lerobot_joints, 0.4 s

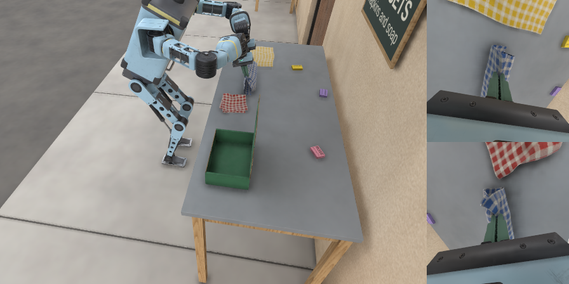R joints 117 39 -92 112 71 -83 -13, 525 -150 100, 30 0 -95, -95 3 -30, 2. L joints 110 15 -83 98 65 -93 -10, 531 11 101, 30 0 -95, 95 -1 30, 2. Torso joints 387. Base. Camera 554 -1558 973, -11 69 -71, 99 15 0
{"right_j1.pos": 117.5, "right_j2.pos": 38.6, "right_j3.pos": -92.2, "right_j4.pos": 112.2, "right_j5.pos": 71.1, "right_j6.pos": -83.0, "right_j7.pos": -13.4, "right_grip.pos": 2, "left_j1.pos": 110.1, "left_j2.pos": 15.2, "left_j3.pos": -83.2, "left_j4.pos": 97.7, "left_j5.pos": 65.1, "left_j6.pos": -92.6, "left_j7.pos": -10.2, "left_grip.pos": 2, "t1.pos": 386.6, "forward.pos": 0.0, "left.pos": 0.0, "turn_left.pos": 0.0}

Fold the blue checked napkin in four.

{"right_j1.pos": 114.0, "right_j2.pos": 40.9, "right_j3.pos": -95.7, "right_j4.pos": 122.8, "right_j5.pos": 58.0, "right_j6.pos": -82.2, "right_j7.pos": -3.5, "right_grip.pos": 1, "left_j1.pos": 107.9, "left_j2.pos": 16.9, "left_j3.pos": -88.6, "left_j4.pos": 108.3, "left_j5.pos": 55.4, "left_j6.pos": -91.7, "left_j7.pos": -0.1, "left_grip.pos": 0, "t1.pos": 386.0, "forward.pos": 0.0, "left.pos": -0.1, "turn_left.pos": 0.0}
